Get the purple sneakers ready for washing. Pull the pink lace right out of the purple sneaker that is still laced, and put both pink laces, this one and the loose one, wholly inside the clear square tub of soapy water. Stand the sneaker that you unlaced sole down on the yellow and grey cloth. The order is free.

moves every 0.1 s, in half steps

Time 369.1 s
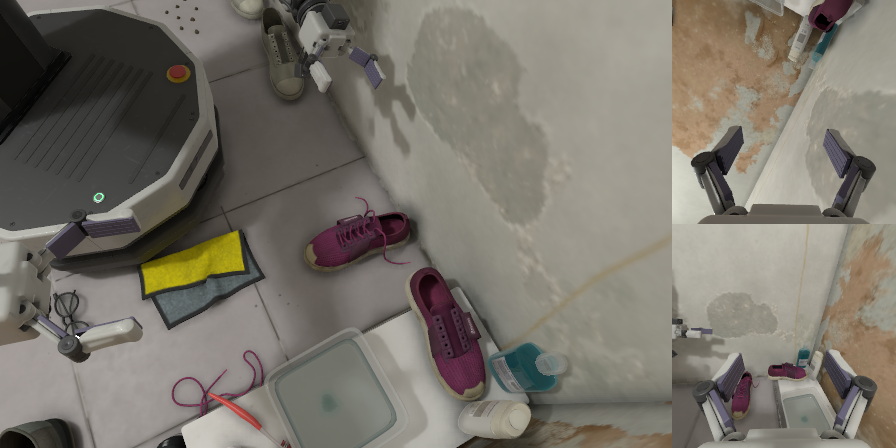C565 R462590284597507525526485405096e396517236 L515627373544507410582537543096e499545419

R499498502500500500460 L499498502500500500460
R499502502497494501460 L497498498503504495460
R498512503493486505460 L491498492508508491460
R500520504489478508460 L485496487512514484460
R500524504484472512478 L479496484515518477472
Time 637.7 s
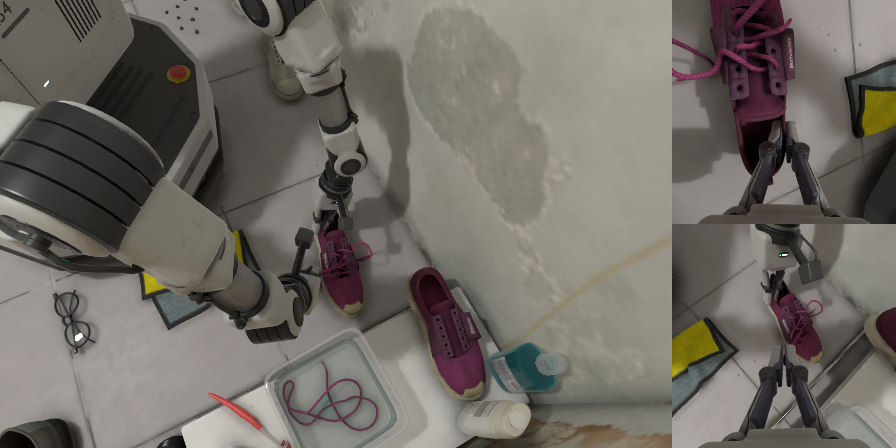C565 R498686313521582553597491477002e456569295 L503718351479593470405473484004e485597387

R480494495
hold
hold
hold
hold
R486498497
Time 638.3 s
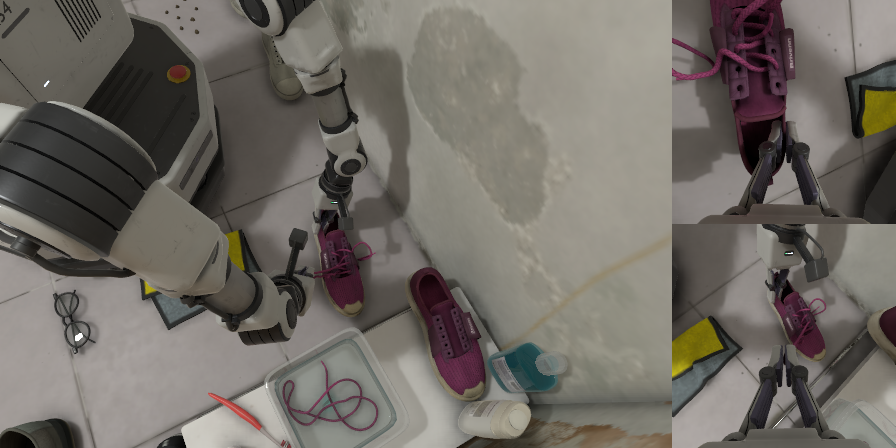C565 R496686313520582553597491477002e455568294 L503718351479593470405473483004e485597387

R473498494
R478498494
hold
hold
hold
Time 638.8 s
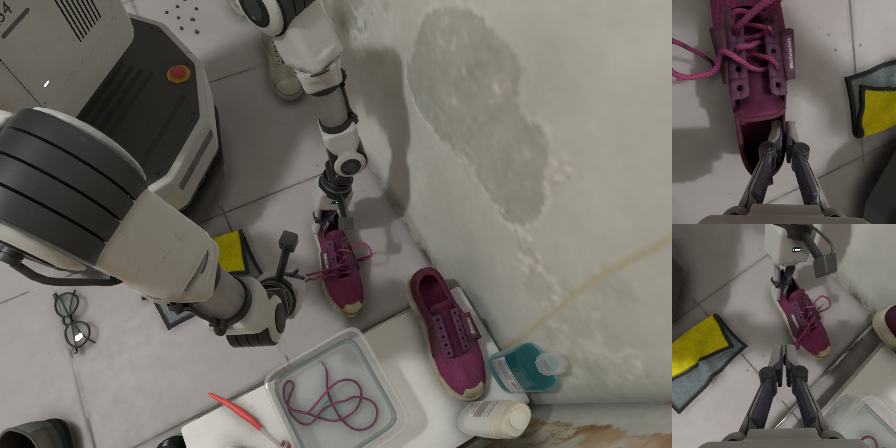C565 R493686312520582553597491477002e454567292 L503718351479593470405473483004e485597387

hold
R482502499
R469506498
R476504498
R489500499
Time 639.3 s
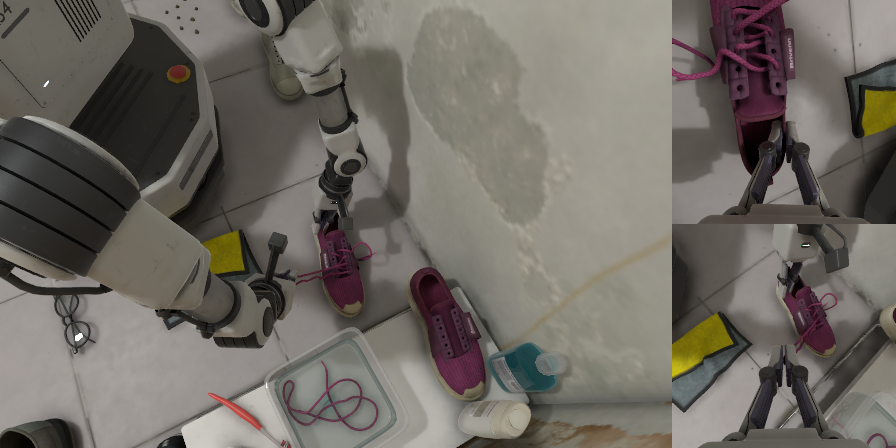C565 R488687311521582553597491477002e453567290 L503718351479593470405473484004e485597387

hold
hold
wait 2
R487500499
R477504496
R481502496
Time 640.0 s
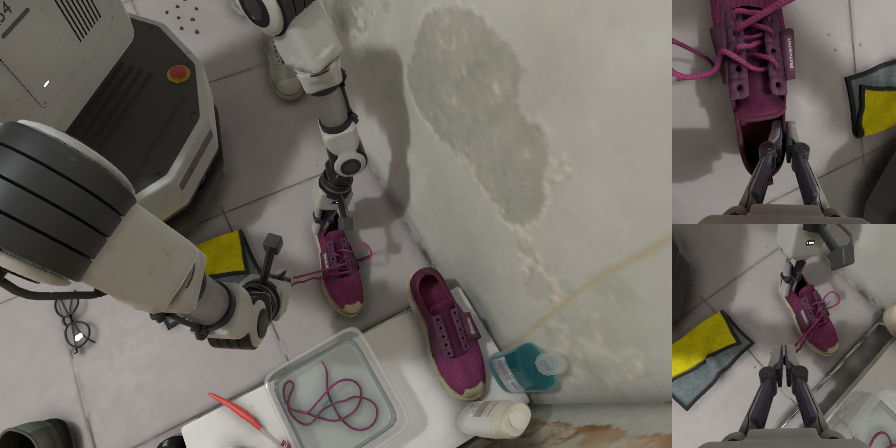C565 R486687311521582553597491477002e452567288 L503718351479593470405473484004e485597387

hold
hold
R499498502
hold
hold
R488506500
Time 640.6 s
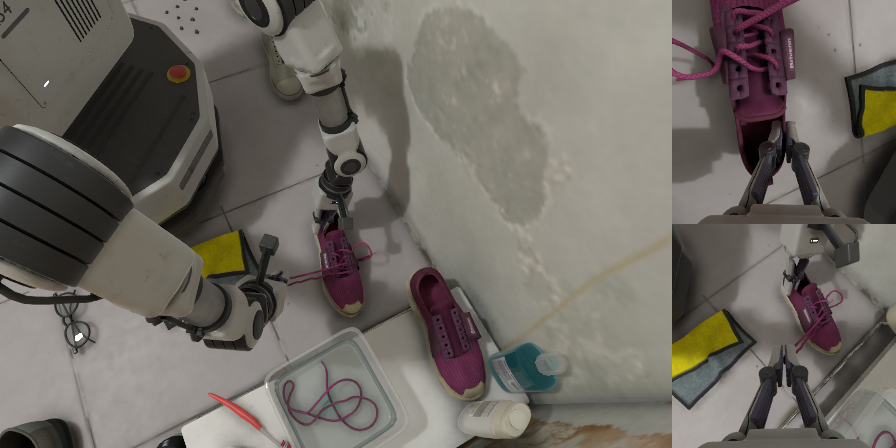C565 R485687311520582553597491477002e452567288 L503718351479593470405473483004e485597387

R476516502
R471520502
R476518502
R485510503
R492502502
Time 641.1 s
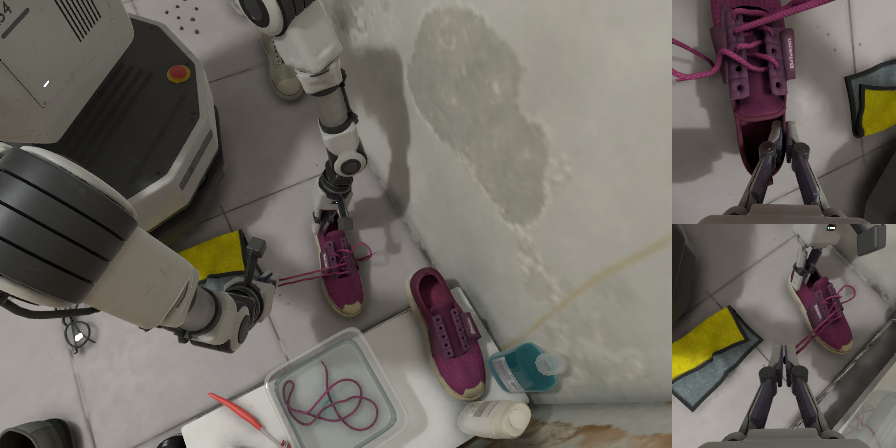C565 R480692311521582553597491477002e452570285 L503718351479593470405473484004e485597387

hold
hold
R490494497
R484494496
R486494497
hold
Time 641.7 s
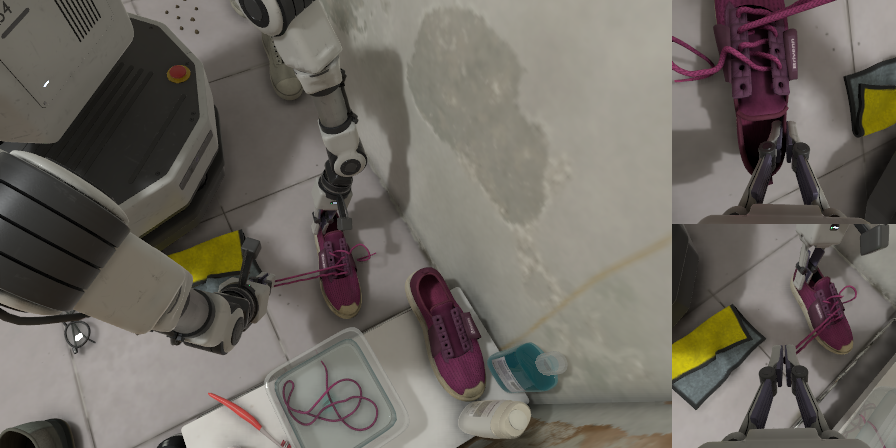C565 R478692311521582553597490477003e451569284 L503718351479593470405473485004e485597387

hold
hold
R497510489494496494500
R497522480488492489500
R499532474482490483500
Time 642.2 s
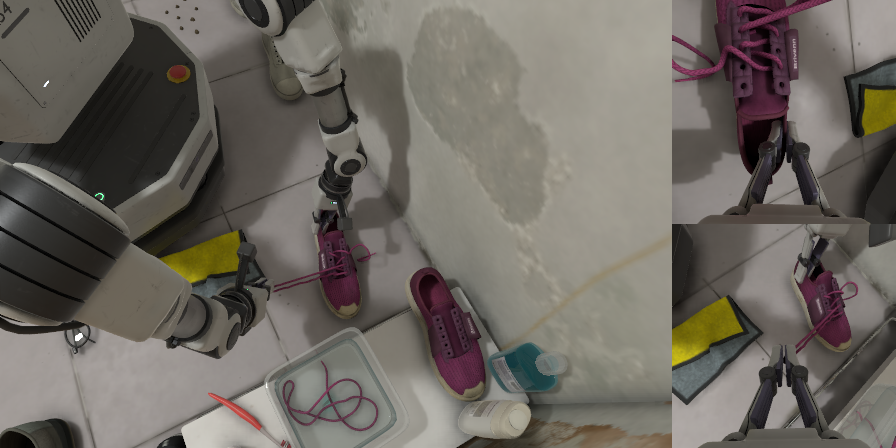C565 R478695308523584550597484481002e451571283 L503718351479593470405473485004e485597387

R501534473481490480500
R500536472480490479500
R500534475481490480500
R499534477480490482500
R499532477482490483500
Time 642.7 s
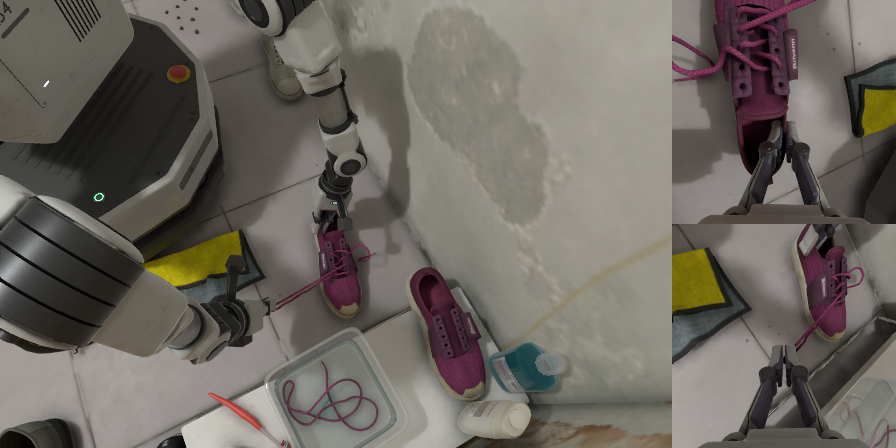C565 R478704302534586539594465494003e451578280 L503718351479593471405473485004e484597387

R500532479482490483500
R500530479484490484500
R501528482486492485500
R500522484486494488500
R499512490
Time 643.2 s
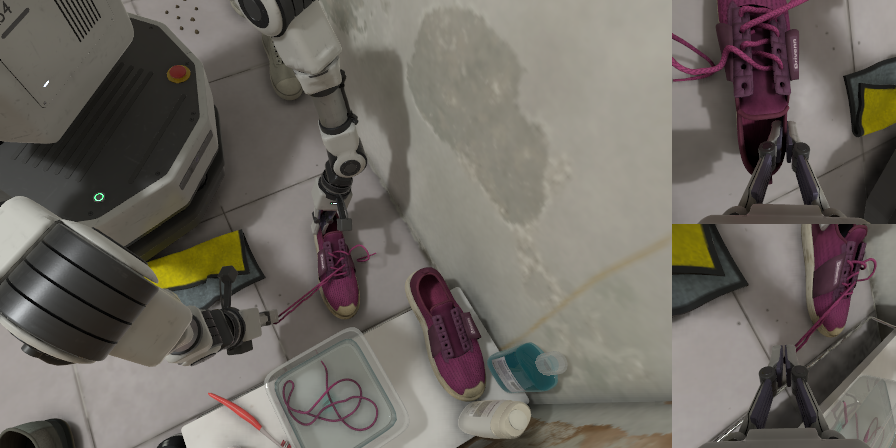C565 R479712298543585532588453506003e452586278 L502718351478593471405473485004e484597387

hold
hold
R505500507
R513502517
R518502521
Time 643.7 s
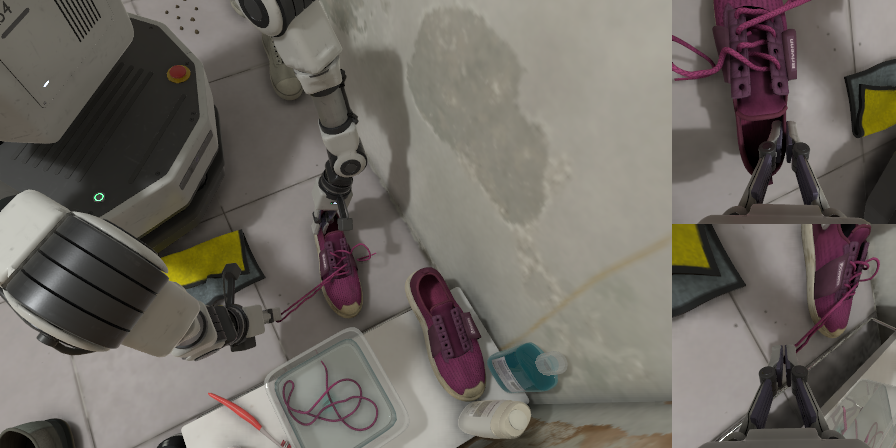C565 R480712300542585531588454506002e454587280 L503718351479593470405473484004e485597387

R516500521
R511498513
R504498505
hold
hold
R500498500498500499516
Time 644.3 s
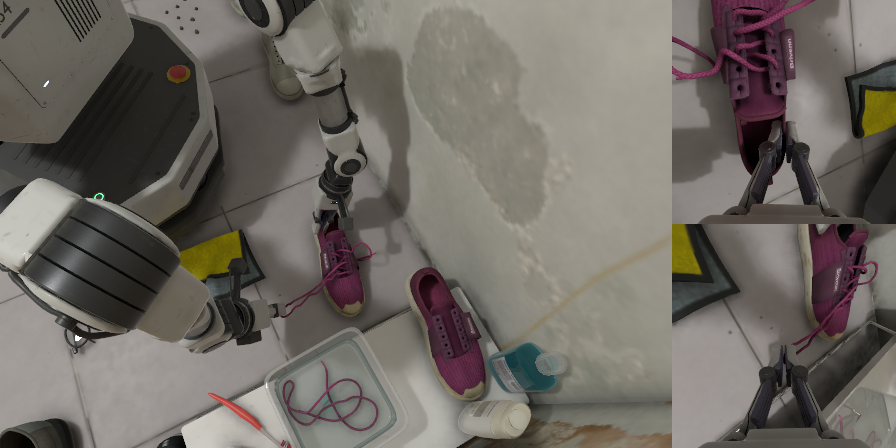C565 R482713302542585531588454506002e456587284 L503718351479593470405473483004e485597387

hold
hold
hold
hold
hold
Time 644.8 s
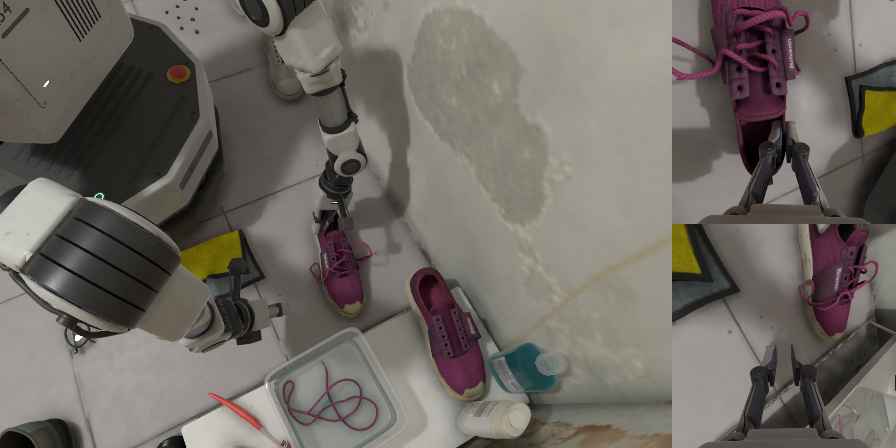C565 R482713302543585530588453506019e456587284 L503718351479593470405473483004e485597387

hold
hold
R506492501505508503500
R514484503512516507500
R522478506517522510500
R524474507519526511500
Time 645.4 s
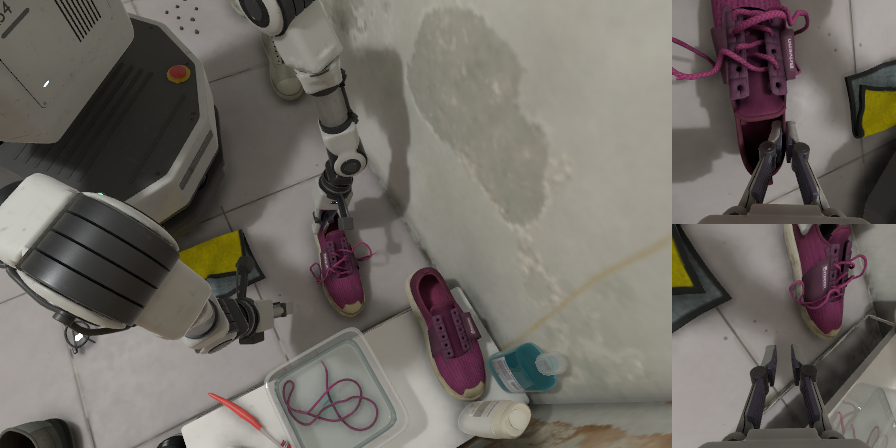C565 R485710303542585533590457494019e456585285 L503718351479593470405473483004e485597387

R527472506521528512500
R528470507524530511500
R528472507524530511500
R526474508523530513500
R527476509523530513500
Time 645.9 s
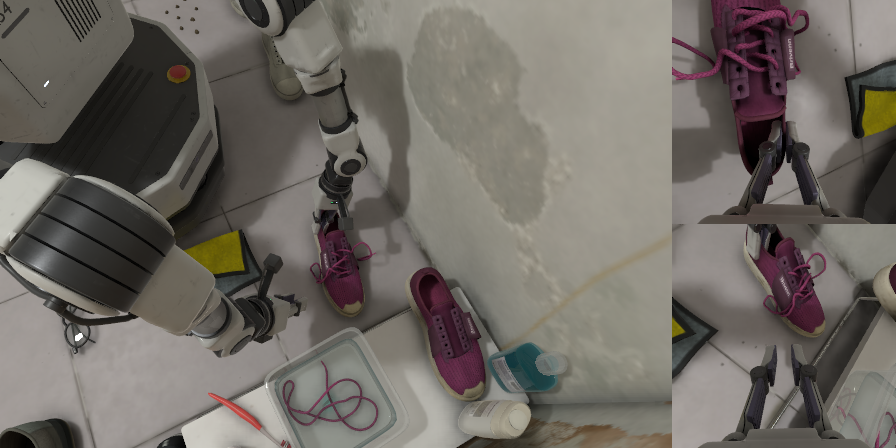C565 R492704304542582538589472463019e456581287 L503718351479593470405473483004e485597387

R529478514523530513500
R529486518521530512500
R529490521521530512500
R527496522523532513500
R527498525524530511500
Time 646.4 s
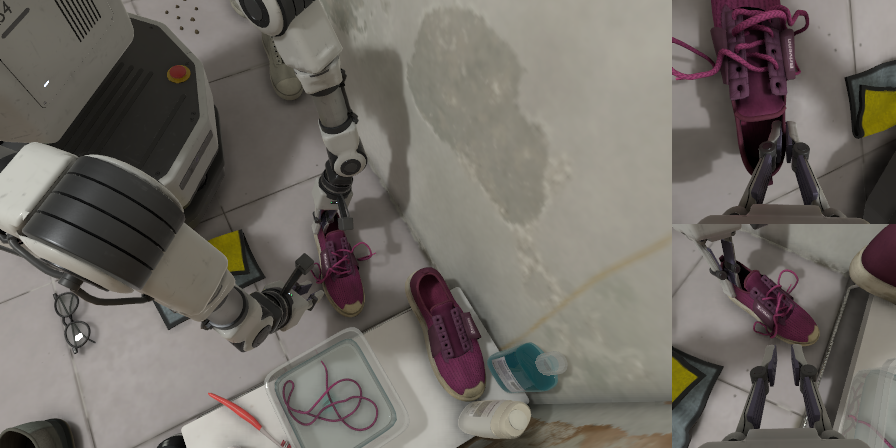C565 R500701309544579542577491437019e458581291 L503718351479593470405473483004e485597387

R529500526524530511500
R529500526521530512500
R528500527521530512500
R528500527521530512500
R529502526524530511500
